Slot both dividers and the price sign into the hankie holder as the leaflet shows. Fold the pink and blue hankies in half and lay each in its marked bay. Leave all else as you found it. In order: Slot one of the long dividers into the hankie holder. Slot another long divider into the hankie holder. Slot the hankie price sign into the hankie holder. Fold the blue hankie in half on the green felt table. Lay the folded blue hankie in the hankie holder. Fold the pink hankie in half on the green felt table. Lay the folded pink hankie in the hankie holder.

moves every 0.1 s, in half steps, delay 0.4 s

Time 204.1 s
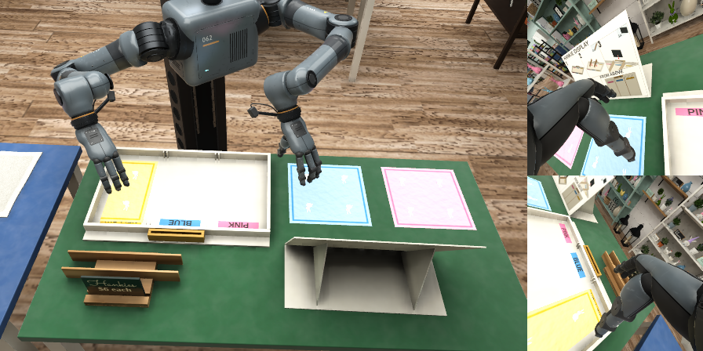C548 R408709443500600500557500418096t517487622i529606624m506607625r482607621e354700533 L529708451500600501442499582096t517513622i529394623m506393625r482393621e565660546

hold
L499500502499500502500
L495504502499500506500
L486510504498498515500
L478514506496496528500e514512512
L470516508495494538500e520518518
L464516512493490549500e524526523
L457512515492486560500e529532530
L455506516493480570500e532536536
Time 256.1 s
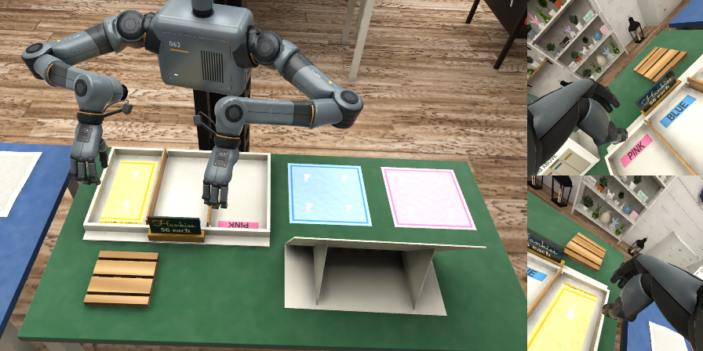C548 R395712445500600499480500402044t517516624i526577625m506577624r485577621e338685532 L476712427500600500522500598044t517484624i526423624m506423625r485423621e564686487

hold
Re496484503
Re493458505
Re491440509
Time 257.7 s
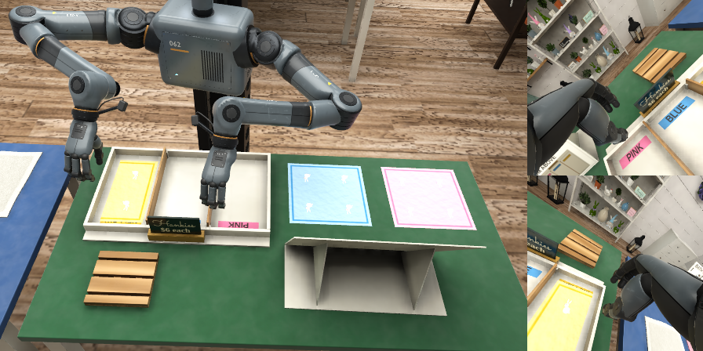C548 R393712447500600500478500402044t517516624i526577625m506577624r485577621e335659538 L475712427500600500522500598044t517484624i526423624m506423625r485423621e563687486

B500500485
B500500472
R496500503 L497500501 B500500460
L495498502 B500500451
B500500443
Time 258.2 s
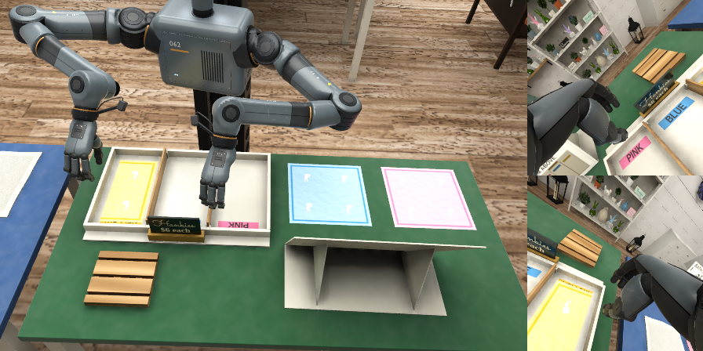C548 R392712447500600500478500402044t517516624i526577625m506577624r485577621e335659538 L474712427500600500522500597044t517484624i526423624m506423625r485423621e563687485

L497500501 B500500435
R499500502 B500500429
B500500424
B500500421
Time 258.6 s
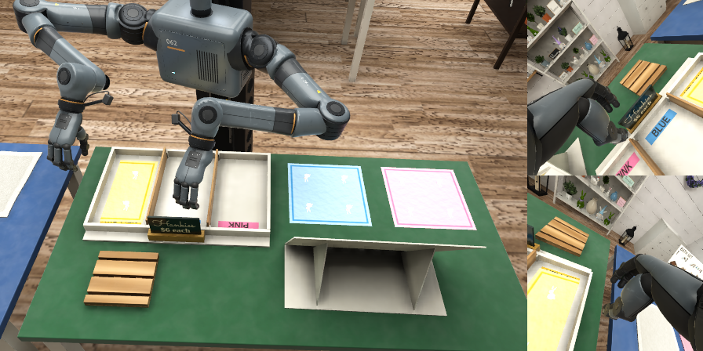C548 R377712457500600500466500406044t517516624i526577625m506577624r485577621e333659552 L456712427500600500534500594044t517484624i526423624m506423625r485423621e553687475

B500500420
B500500421
B500500423
B500500427
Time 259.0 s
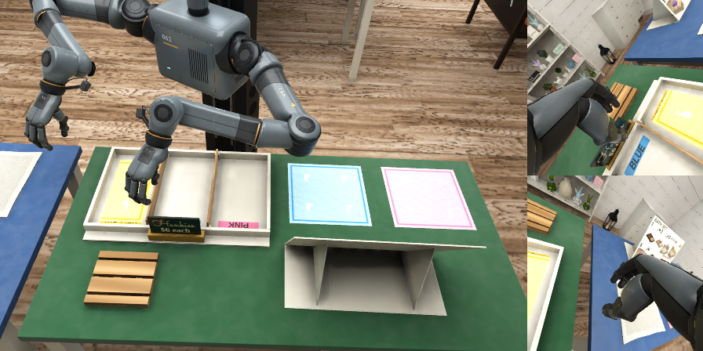C548 R355712478500600500447500415044t517516624i526577625m506577624r485577621e332659580 L426712431500600500553500584044t517484624i526423624m506423625r485423621e532687459

B500500433
B500500441
B500500450
R501500498 B500500460
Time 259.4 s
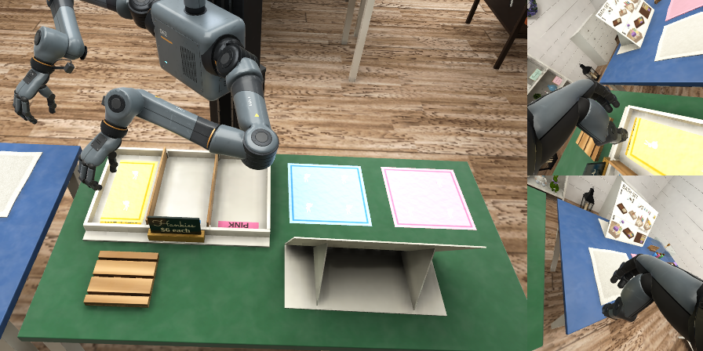C548 R339712502500600500431500428044t517516624i526577625m506577624r485577621e339659610 L399712442500600500570500572044t517484624i526423624m506423625r485423621e504687445

L503500499 B500500471
R502500497 L504500497 B500500482
B500500492
R502498497 B496500499
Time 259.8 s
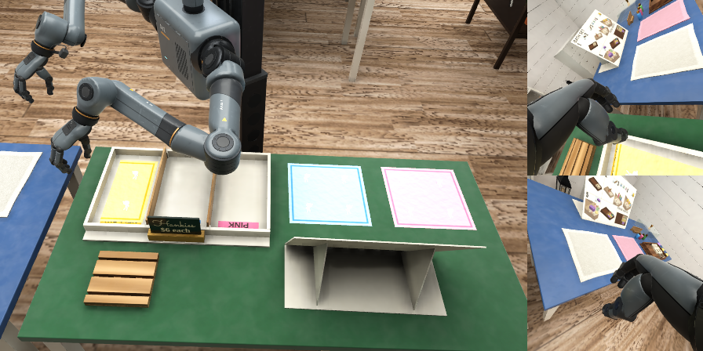C548 R328712528500600500418500443044t517516624i526577625m506577624r485577621e348659632 L375712457500600500582500557044t517484624i526423624m506423625r485423621e481687440

B490500501
R502498501 B482500501
L505496503 B474500501
B467500501
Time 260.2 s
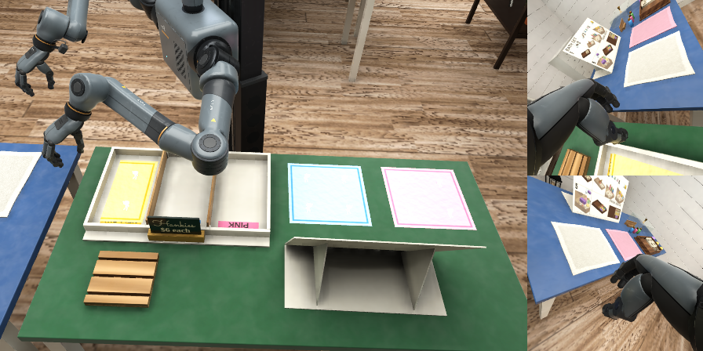C548 R327712534500600500415500447044t517516624i526577625m506577624r485577621e352659638 L370712461500600500585500553044t517484624i526423624m506423625r485423621e473687439

B461500501
B454500501
B448500501
B444500501
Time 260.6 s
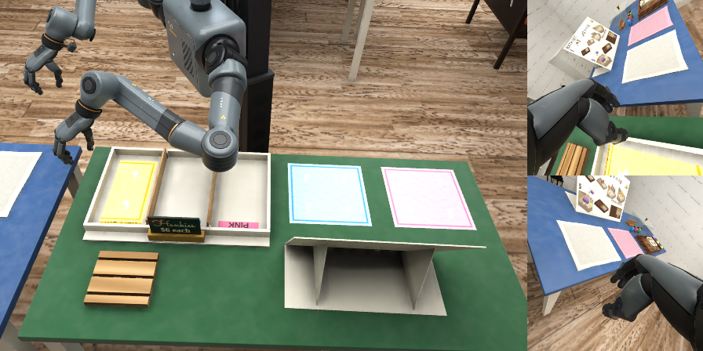C548 R334712538501600500415501447044t517516624i526577625m506577624r485577621e358659642 L378712465500600500585500553044t517484624i526423624m506423625r485423621e480687443

B439500501
B435500501
B432500501
B430500501
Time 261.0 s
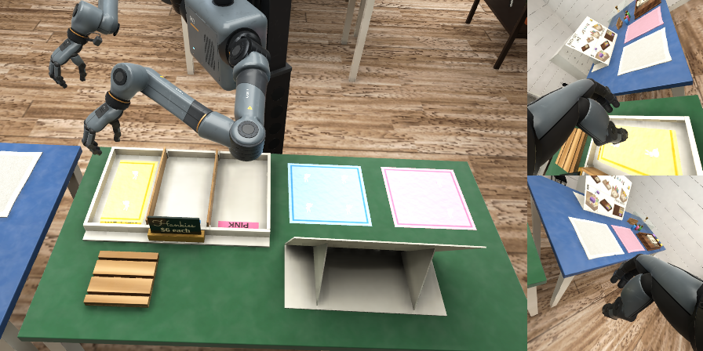C548 R352712548500600500415500447044t517516624i526577625m506577624r485577621e374659652 L396712476500600500585500553044t517484624i526423624m506423625r485423621e496687453

B428500502
B428500502
B428500502
B429500501
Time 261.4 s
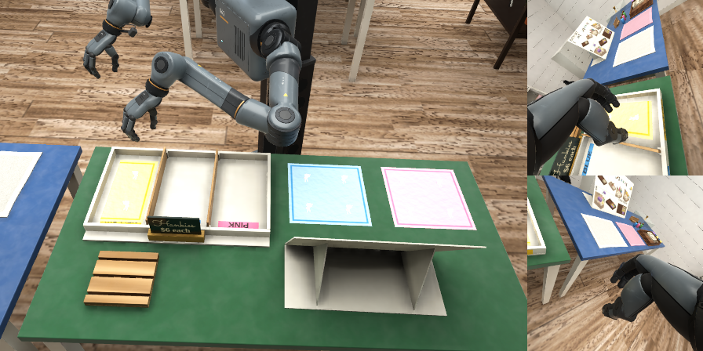C548 R376712563500600500415500447044t517516624i526577625m506577624r485577621e397659666 L420712491500600500585500553044t517484624i526423624m506423625r485423621e520687468

B430500501
B433500501
B437500501
B441500501
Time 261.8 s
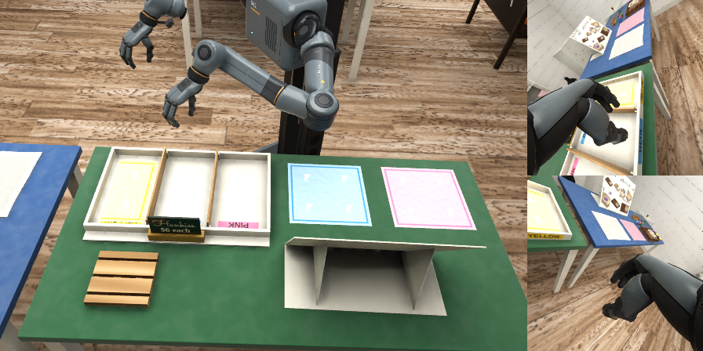C548 R402712579500600500416500446044t517516624i526577625m506577624r485577621e423659682 L447712507500600500584500554044t517484624i526423624m506423625r485423621e547687484

B444500501
B450500501
B456500501
B463500501
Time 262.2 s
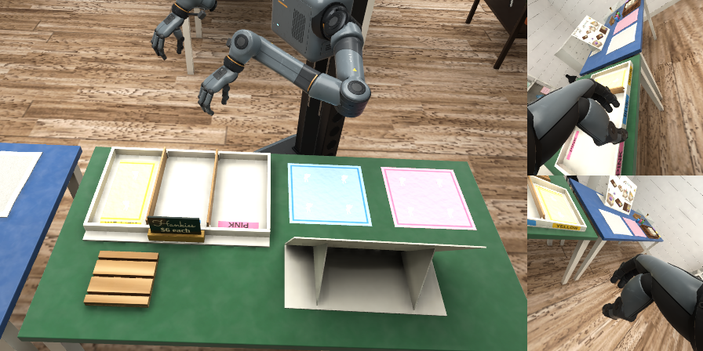C548 R427712594500600500416500446044t517516624i526577625m506577624r485577621e448659698 L472712523500600500584500554044t517484624i526423624m506423625r485423621e572687500

R497502498500500500500 B469500501
B477500501
B484500500
B492500500
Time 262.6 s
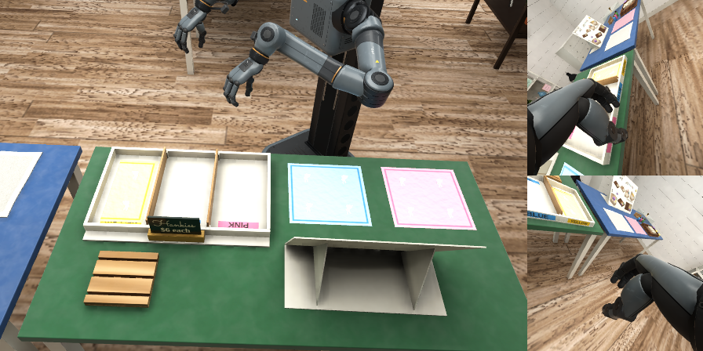C548 R444711605500600500416500446044t517516624i526577625m506577624r485577621e466659709 L489712534500600500584500554044t517484624i526423624m506423625r485423621e591687512

B497500502
B500500510
B500500522
B500500535
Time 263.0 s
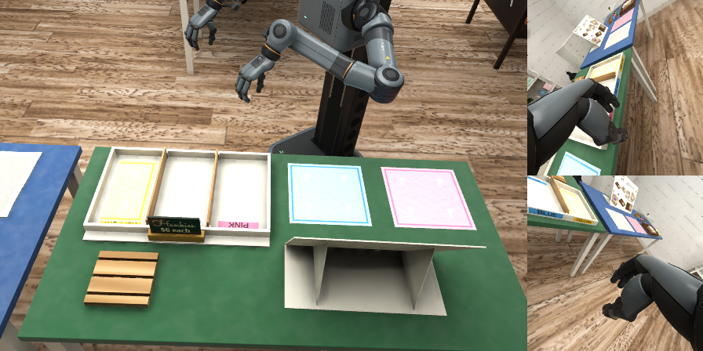C548 R452711610500600500416500446044t517516624i526577625m506577624r485577621e475659715 L497712538500600500584500554044t517484624i526423624m506423625r485423621e600687518

R504498497 L504500497 B500500546
L504500497 B500500555
R502500497 L502500497 B500500563
B500500569
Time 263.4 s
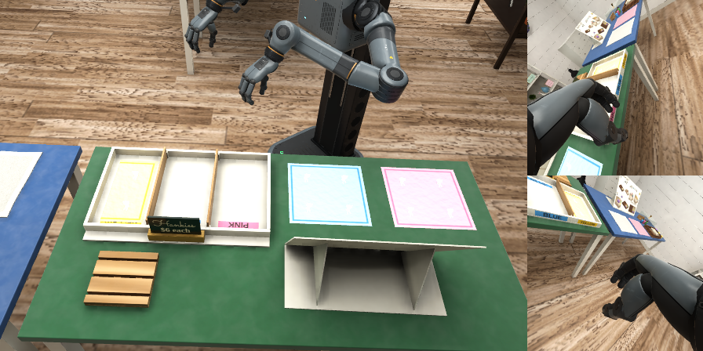C548 R453712605500600500418500442044t517516624i526577625m506577624r485577621e474659712 L501712535500600500582500558044t517484624i526423624m506423625r485423621e604687519

R501500498 B500500574
B500500578
L502500501 B500500580
L502500501500498500500 B500500580
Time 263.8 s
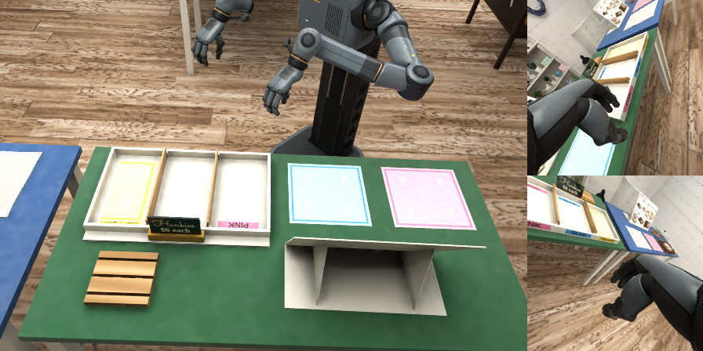C548 R463712582500600500429500429044t517516624i526577625m506577624r485577621e465659693 L522712522500600500571500571044t517484624i526423624m506423625r485423621e624687523

B500500578
B500500574
B500500570
B500500562
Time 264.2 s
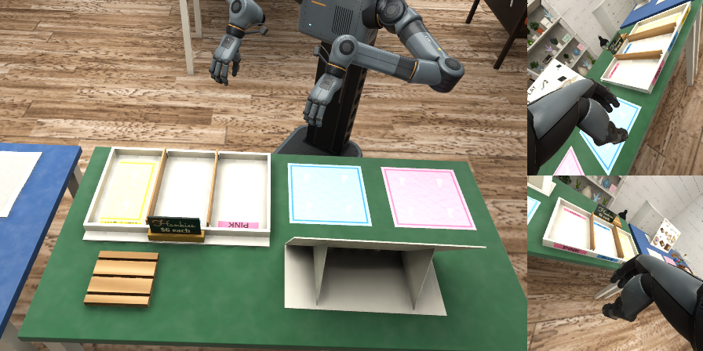C548 R481712555500600500448500415044t517516624i526577625m506577624r485577621e458659664 L553712510500600500553500585044t517484624i526423624m506423625r485423621e652687535

B500500554
B500500544
L497498501 B500500533
R496500503 B500500522
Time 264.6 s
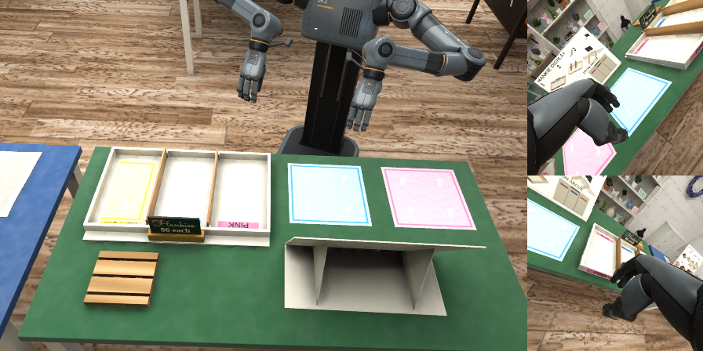C548 R504712534500600500467500406044t517516624i526577625m506577624r485577621e457659635 L584712506500600500532500595044t517484624i526423624m506423625r485423621e675687552

L497500501 B500500510
R496500503 L496500500498502499500
hold
L500500500500500500500
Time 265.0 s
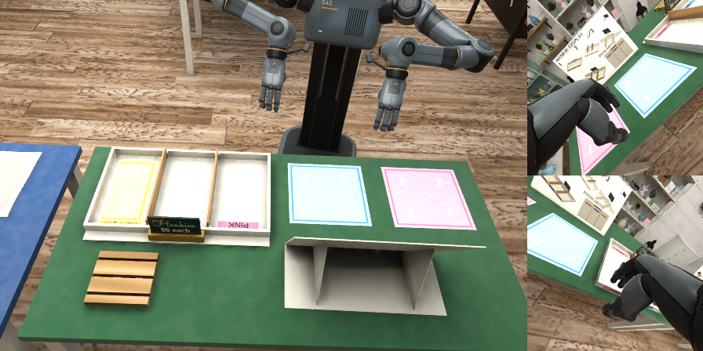C548 R519712525500600500479500402044t517516624i526577625m506577624r485577621e460659617 L601712506500600500520500598044t517484624i526423624m506423625r485423621e687687565

L502500501
hold
hold
R508516486502496501500 L492516493500498500500
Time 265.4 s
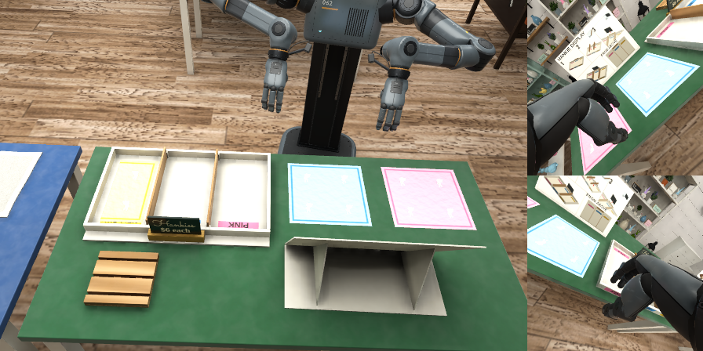C548 R519712524500600500480500402044t517516624i526577625m506577624r485577621e461659615 L602712507500600500520500598044t517484624i526423624m506423625r485423621e689687567

R518532469503490499500 L484532487503496499500
R530550450505486498500 L476552477505496498500
R534562439504484500500 L471564470505494498500
R539570435504482500500 L467570468504494500500
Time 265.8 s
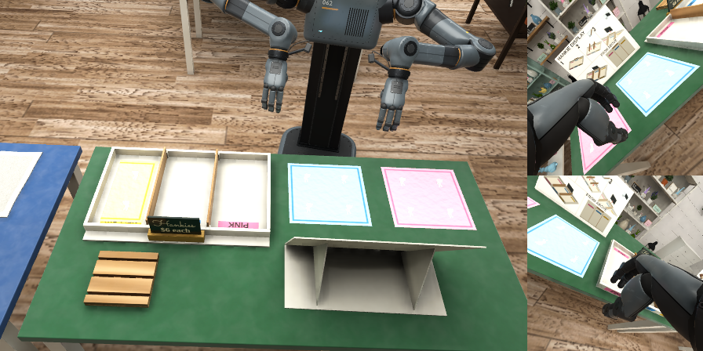C548 R519712524500600500480500402044t517516624i526577625m506577624r485577621e460659615 L602712506500600500520500598044t517484624i526423624m506423625r485423621e689687566

R540570433505480498500 L466570470504494500500
R540570433505480498500 L465572472507492499500
R537570438504482500500e544532442 L467572473505492498500
R528568454503486499500 L478570478503496499500e470524492
